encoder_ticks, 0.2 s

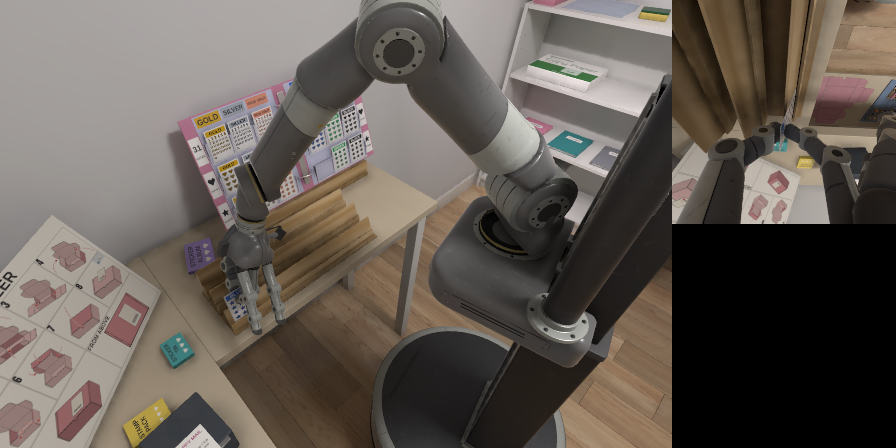R joints -47 37 -22 112 53 38 159, 519 347 847, 8 37 -93, -98 21 0, 0, tips 0 -12 176, 30 121 160, 0 9 177, -30 120 160. Torso joints 730. Base. Camera 8 639 1558, 44 -58 -68, -81 -59 -3
1509,2467,1801,3324,2651,2478,3862,0,0,-12,176,30,121,160,0,9,177,-30,120,160,730,0,0,2048

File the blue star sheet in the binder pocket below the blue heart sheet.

1498,2450,1784,3322,2621,2496,3884,0,0,-7,175,30,113,166,0,3,176,-30,112,166,730,0,0,2048
